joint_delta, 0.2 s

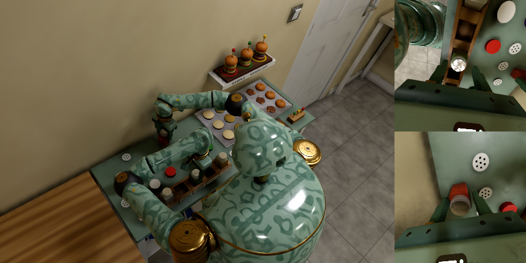R joints 98 3 -106 54 -107 92 -78, 587 -35 62, 0 0 -100, -98 -18 0, 56. L joints 79 9 -76 117 129 -137 -114, 333 -13 115, 0 0 -100, 100 3 0, 56. Torso joints 318. Base. Camera -96 442 1144, 44 -44 -78, -62 -78 9

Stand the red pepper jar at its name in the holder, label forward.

R497502500504497492507483 L522571508512506528557500 B500500500
